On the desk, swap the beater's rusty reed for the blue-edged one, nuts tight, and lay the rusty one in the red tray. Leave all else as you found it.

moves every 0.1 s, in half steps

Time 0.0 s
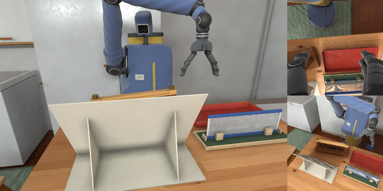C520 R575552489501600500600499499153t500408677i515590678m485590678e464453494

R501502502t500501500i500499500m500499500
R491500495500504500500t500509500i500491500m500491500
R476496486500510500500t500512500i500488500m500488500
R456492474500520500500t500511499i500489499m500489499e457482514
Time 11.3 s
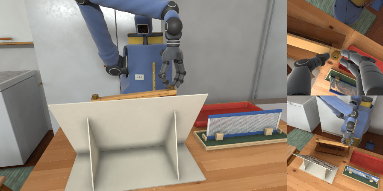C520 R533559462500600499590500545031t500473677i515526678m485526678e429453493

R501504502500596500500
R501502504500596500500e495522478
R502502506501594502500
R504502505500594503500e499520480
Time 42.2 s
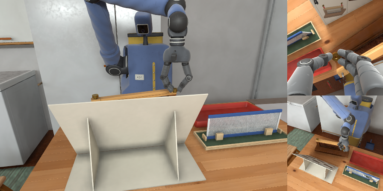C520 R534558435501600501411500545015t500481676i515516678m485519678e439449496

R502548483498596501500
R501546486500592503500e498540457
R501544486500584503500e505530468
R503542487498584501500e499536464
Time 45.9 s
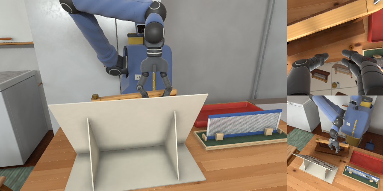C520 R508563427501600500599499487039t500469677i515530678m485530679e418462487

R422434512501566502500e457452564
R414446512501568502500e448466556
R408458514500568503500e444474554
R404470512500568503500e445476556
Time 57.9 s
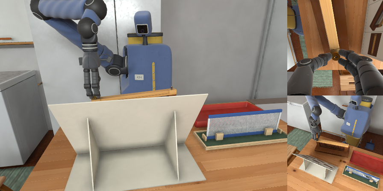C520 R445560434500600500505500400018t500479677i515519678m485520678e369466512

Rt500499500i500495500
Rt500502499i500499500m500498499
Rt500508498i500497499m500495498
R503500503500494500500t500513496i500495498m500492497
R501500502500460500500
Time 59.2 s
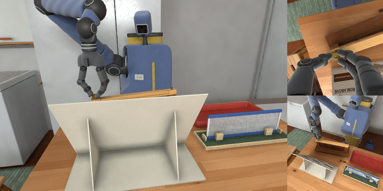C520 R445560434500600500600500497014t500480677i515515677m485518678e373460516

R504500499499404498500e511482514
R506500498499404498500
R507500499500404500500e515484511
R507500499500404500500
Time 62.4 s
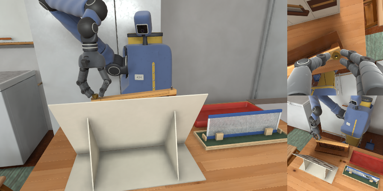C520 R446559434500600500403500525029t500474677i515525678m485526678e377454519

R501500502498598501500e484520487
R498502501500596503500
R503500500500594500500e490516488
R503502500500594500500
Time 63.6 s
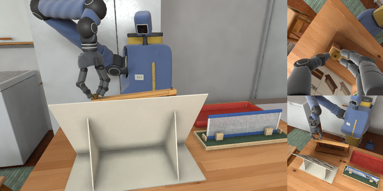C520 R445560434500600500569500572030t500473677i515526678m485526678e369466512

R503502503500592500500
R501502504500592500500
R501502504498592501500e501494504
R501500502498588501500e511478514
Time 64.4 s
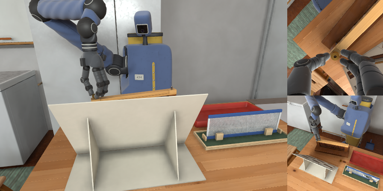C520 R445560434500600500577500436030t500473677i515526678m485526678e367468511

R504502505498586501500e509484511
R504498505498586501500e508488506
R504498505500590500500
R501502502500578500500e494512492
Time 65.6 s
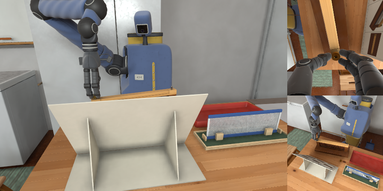C520 R445560435500600500505500400020t500478677i515521678m485521679e369466512

R503500503500500500500t500505500i500495500m500499500
Rt500499500i500495500
Rt500499500i500498500
Rt500506498i500497499m500493498
Rt500511496i500494497m500490497
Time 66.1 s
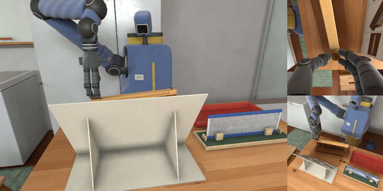C520 R445560435500600500505500400018t500479677i515518679m485520679e369466512

R501500502500494500500t500511496
R501500502500460500500i500494497
R501500502500424500500t500510496i500494498m500491497e506488508
R501500502500408500500t500512496i500493498m500490497
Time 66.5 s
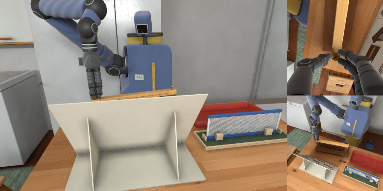C520 R445560435500600500543500410015t500480676i515516677m485519678e369465513

R501500502500406500500t500513495m500489496e509486511
R502500499500406500500i500493497
R502500499500406500500e509484511
R503500500502406499500
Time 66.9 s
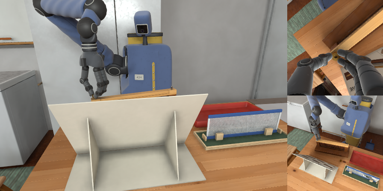C520 R445560434500600500589500454015t500480676i515516677m485518678e371461515

R504500499500404500500e510484512
R504500499499404498500
R504500499499406498500e511482514
R504500499502406499500
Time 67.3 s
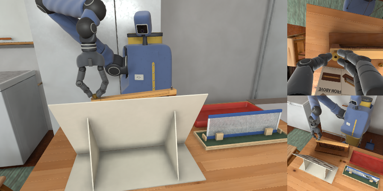C520 R445560434500600500597500525015t500480677i515515677m485518678e374458518

R506500501500404500500e516482510
R507500499499404498500
R507500499499406498500e516482513
R508500501500406500500
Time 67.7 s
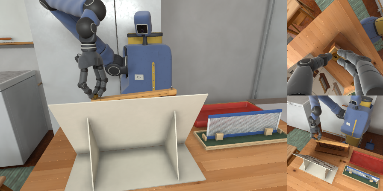C520 R445560434500600500548500588015t500480677i515515677m485518678e378453520

R507500502500406500500e519480513
R507500502502404499500
R508500504502404499500e519480513
R508500504499406498500e520480515
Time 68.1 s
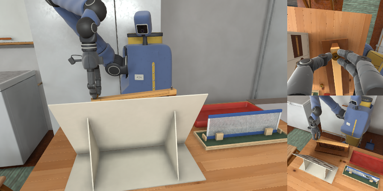C520 R445560433500600500477500597015t500480676i515516677m485518678e382449523

R508500504499406498500e521480516
R507500505502402499500e523480515
R507500505502402499500e523480515
R507500505500402500500e523480515
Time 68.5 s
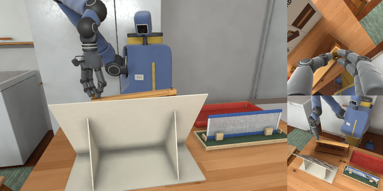C520 R446560433500600501417500555014t500481676i515516677m485518678e388444526

R505500506500404500500e515486511
R504500507502406499500e505494506
R502500506502406499500e500500503
R502500506502406499500e498500501
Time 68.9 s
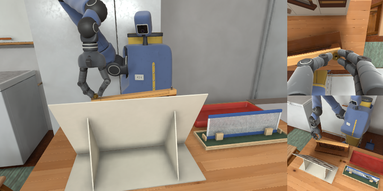C520 R446559434500600500401500485014t500481676i515517677m485518678e390442528

R502500506500406500500e497500500
R502500506500426500500
R503500503500466500500
hold
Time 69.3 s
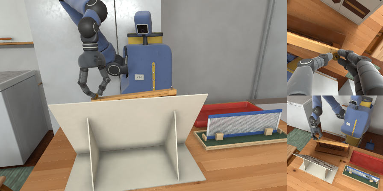C520 R446559434500600500416500446014t500481676i515516677m485519678e391441529

hold
R503500503500504500500t500510496i500495498m500492497e487512490
R503500503500508500500t500503499i500498500m500497499e479518487
Rt500499500i500501500m500501500e481516487
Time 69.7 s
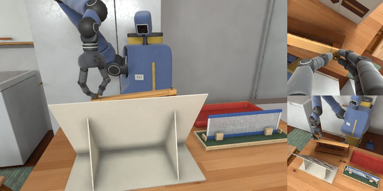C520 R446559434500600500415500448015t500481676i515517677m485519678e388443527

R503500503500508500500t500498500i500502500m500502500e478520482
R503502503500542500500t500497500i500504500m500503500e451548463
R501502502500580500500t500496500i500504500m500504500e448554460
R500504500500596500500t500494500i500507500m500504499
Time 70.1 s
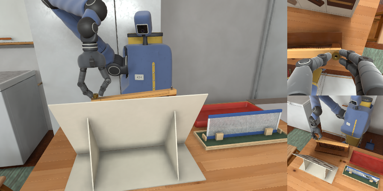C520 R446559434500600500401500487023t500477676i515521677m485524679e379451522

R504500502501598502500i500506500
R504500502501598502500
R503500500498596501500i500501500e489518486
R500502500498596501500
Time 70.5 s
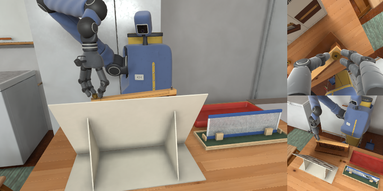C520 R446559434500600500419500558031t500473676i515526678m485526678e375457518

R501500502500594500500
R501502502501594502500e490516488
R501502502501592502500
R503500503498592501500
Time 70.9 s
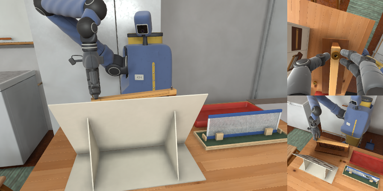C520 R446559434501600500478500598031t500473676i515526677m485526678e372461515

R501500502498592501500e488514492
R500502503500592500500m500499500
R501500502500592500500e491514489
R500502503501594502500
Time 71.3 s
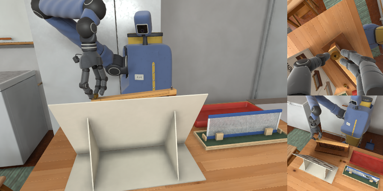C520 R445559434501600500539500592030t500473676i515526677m485526678e369464513

R503500503500594503500
R503502503498592501500e494514492
R503500503500592500500
R501500504500592500500e492512494
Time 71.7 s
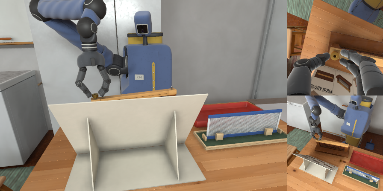C520 R445559434501600500594500535030t500473676i515526677m485525678e368468511

R500502503498592501500e504492505
R503500503498588501500e509484511
R504498505500586500500
R503500503500590500500e495510494
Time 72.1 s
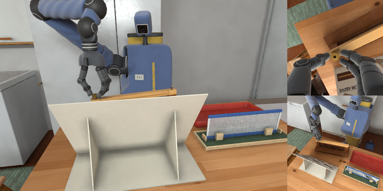C520 R445559434500600500595500467030t500473676i515526677m485525678e368467511

R500502503500592500500
R503502503500590500500e499502498
R503502503498586501500e510482510
R504498505498586501500e508488506
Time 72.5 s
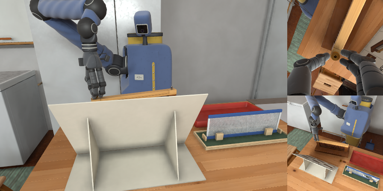C520 R445560434500600500552500415030t500473676i515526677m485525678e368466512

R505498503500588500500
R504502502500578500500e494512492
R501504502500542500500
R503500503
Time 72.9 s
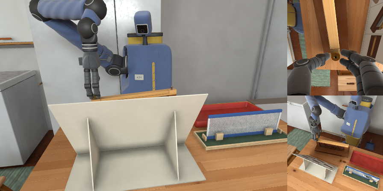C520 R445560434500600500511500401030t500473676i515526677m485525678e368467511

hold
hold
R501500502500506500500t500505500i500496500m500496500e504494505
R501500502500512500500e506488508
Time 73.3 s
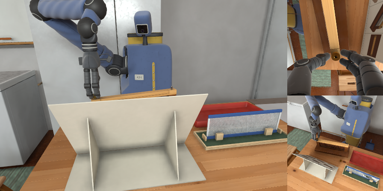C520 R445560434500600500507500400027t500475676i515524677m485524678e368467511

Rm500496500
R503500503t500505500i500496500m500496500
Rm500496500
Rt500499500i500496500m500495500
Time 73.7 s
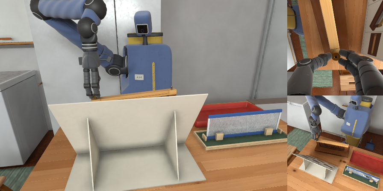C520 R445560435500600500505500400019t500479677i515520678m485520678e368466512

Rt500499500i500496501m500501500
hold
Ri500499500
R503502503498494501500t500505499i500498499m500494499
R501500502500460500500t500509497i500495497m500491498
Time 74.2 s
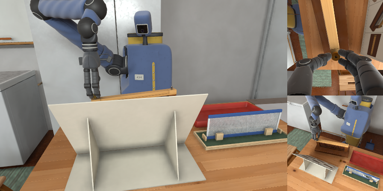C520 R445560434500600500511500401018t500479677i515518678m485520678e369466512

R501500502500424500500t500506498i500497499m500494499e506488508
R501500502500408500500t500506497i500496498m500495498
R501500502500404500500t500508497i500495498m500495498e509484511
R501500502500406500500t500509497i500494498m500493498
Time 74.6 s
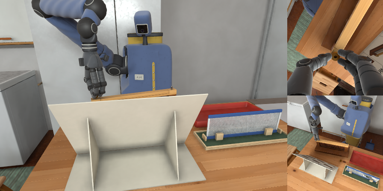C520 R445560434500600500566500425017t500479676i515517677m485518678e370463514

R501498502500406500500t500511496i500494498m500493498e510484512
R503500500500404500500t500512495i500493497m500491497
R503500500500404500500e512484511
R503500500502406499500
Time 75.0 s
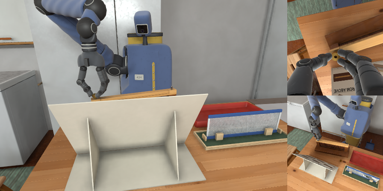C520 R445560434500600500600500498016t500479676i515516677m485518678e372459516

R503500500502406499500t500512496e513482513
R503500500500406500500
R506498501500404500500e515482511
R506498501499404498500
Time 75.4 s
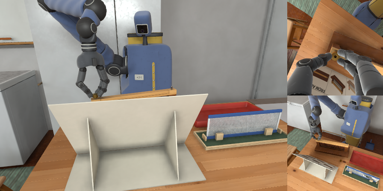C520 R445560434500600500576500565016t500479676i515516677m485517678e376456519

R506500501499406498500e516480513
R506500501500406500500
R507498502500404500500
R507500502500404500500e520480515
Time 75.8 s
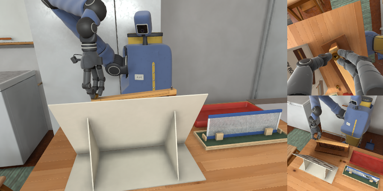C520 R445560433500600500512500599015t500479676i515517677m485517678e379451521

R505500503500406500500
R505498503502406499500e521480513
R505500503502404499500
R505500503500402500500e524478517
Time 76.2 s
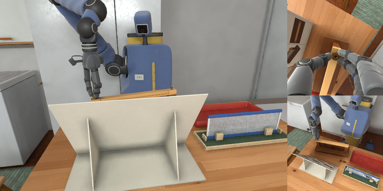C520 R446560433500600501443499582015t500480676i515517677m485518678e385447524

R505498503499402498500
R504498505500404500500e524478517
R504500505502404499500
R504500505502406499500e507494505
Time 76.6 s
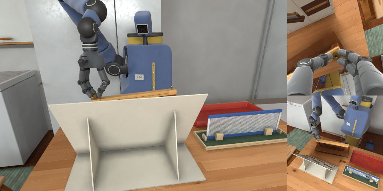C520 R446560434500600501402500522015t500480676i515518677m485518678e390442528

R504500505500406500500e498502501
R502500506500404500500e497502500
R503498503500406500500e498500501
R503500503500428500500
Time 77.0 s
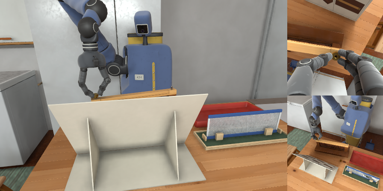C520 R446559434500600500412500453015t500480676i515518677m485518678e390442528

R503500503500464500500
hold
Rt500508497i500492498m500492497
Rt500506498i500494499m500494498
R503500503500502500500t500503499i500497499m500497499e489508493
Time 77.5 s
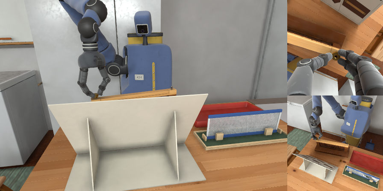C520 R446559434500600500416500446016t500480676i515518678m485519678e391441529

R503500503500506500500t500501500i500500499m500499500e483514488
R501500502500506500500t500499500i500501500m500501500e481516487
R501500502500504500500t500497500i500503500m500502500e484516487
R504500502500524500500t500497500i500504500m500504500e464534472
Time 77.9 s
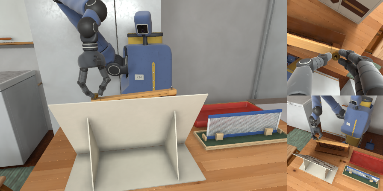C520 R446559434500600500414500448020t500478677i515520678m485520678e387444527

R504502502500562500500t500495500i500506500m500506500e446554456
R502504499500590500500i500505500
R502502499501598502500
R504498502500596503500
